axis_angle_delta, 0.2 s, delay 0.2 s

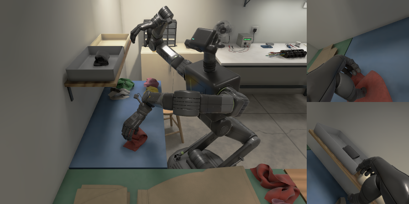R 347 -301 1221, 39 1 -92, 92 1 39, 62, tips 15 8 124, 21 85 125, 4 85 125, -12 86 121, -27 88 110. L 525 18 837, 10 2 -100, -96 -27 -10, 41, tips 15 -17 124, 21 -73 125, 4 -73 125, -12 -73 121, -28 -75 109. Base. Camera 702 760 1538, -32 -77 -55, -92 39 0

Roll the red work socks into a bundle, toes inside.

right position: 0.0 0.0 0.0; gripper: 6.2; index: 0.0 0.1 -0.1; middle: 0.0 0.0 0.0; ring: 0.0 0.0 0.0; little: 0.0 0.0 -0.1
left position: 0.6 -0.1 2.8; rotation: -0.04 0.24 -0.97 5.1; gripper: 4.9; thumb: 0.0 0.4 0.0; index: 0.0 -0.6 0.0; middle: 0.0 -0.5 0.0; ring: 0.0 -0.6 0.0; little: 0.1 -0.5 0.0
base: 0.0 0.0 0.0
